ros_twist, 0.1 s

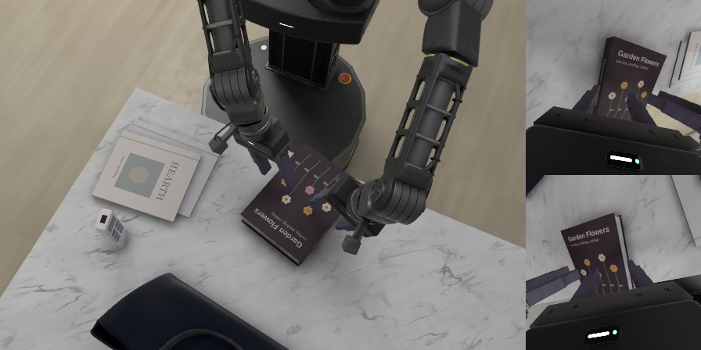R 534 199 82, 9 36 -93, -23 -90 -37, 61. L 565 325 81, -10 -37 -93, -23 -90 38, 61. Camera 951 358 1122, -36 -16 -92, -42 91 0

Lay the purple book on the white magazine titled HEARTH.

right_twist: {linear: {x: 0.008, y: 0.012, z: -0.056}, angular: {x: 0.00, y: 0.00, z: 0.00}}
right_gripper: {position: 0.061}
left_twist: {linear: {x: -0.008, y: -0.013, z: -0.049}, angular: {x: 0.00, y: 0.00, z: 0.00}}
left_gripper: {position: 0.061}
